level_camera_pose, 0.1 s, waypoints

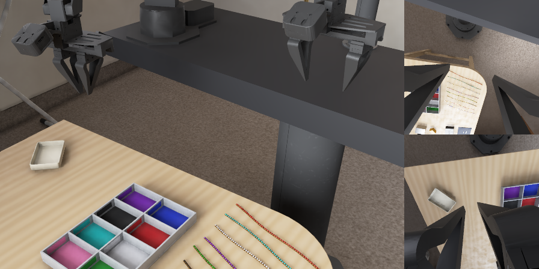R -224 349 730, 3 100 -3, 89 -4 -46, 20. L 201 293 644, 4 100 1, 76 -2 -65, 66. Camera 533, 0 53 85, 100 0 0
R444587432503600497589496454020 L550573411504600501576498435066

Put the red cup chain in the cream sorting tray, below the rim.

R457591427504600494595494471020 L558573405503600500577498436066
